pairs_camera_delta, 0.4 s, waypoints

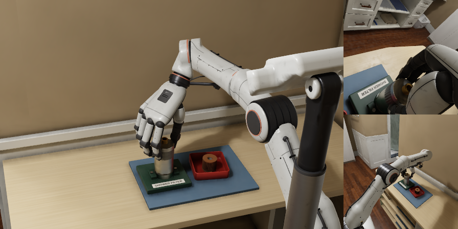R -19 101 1708, -3 86 51, -65 37 -66, 49, tips 20 33 176, 29 103 178, 5 102 178, -18 97 173, -39 100 155. Base. Camera 1095, 3 -86 -52

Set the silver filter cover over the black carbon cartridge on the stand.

position x=-1 y=+2 z=-2 rotation rx=-1.0 ry=+28.4 rz=+17.1 grip=-15 thumb thumb_x=+3 thumb_y=+32 thumb_z=-9 index index_x=-1 index_y=-20 index_z=-5 middle middle_x=+1 middle_y=-11 middle_z=-3 little little_x=+0 little_y=+0 little_z=+0 | base forward=+0 left=+0 turn_left=+0.0
